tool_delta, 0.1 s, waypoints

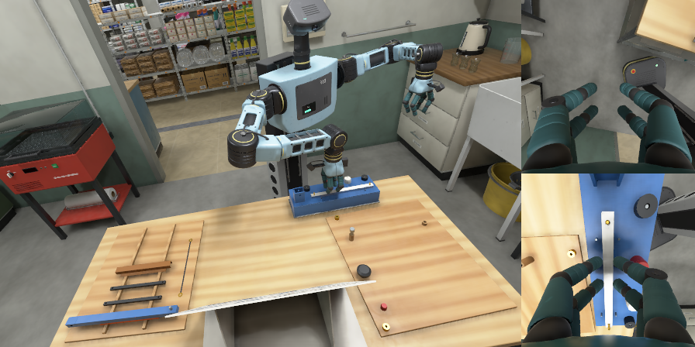R 175 671 764, -1 100 2, -11 -2 99, 13, tips 19 -15 131, 19 15 131, -19 15 131, -19 -14 131. L 580 536 1040, 0 100 0, -94 0 -35, 29, tips 19 23 131, 19 -23 131, -19 -22 131, -19 22 131. Base. Camera 770, -9 60 80, 99 14 0

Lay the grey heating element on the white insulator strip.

R500500484499499500499t500500500i500501500m500501500r500499500 L500500500500500500500i500500500m500500500r500499500 B500500500
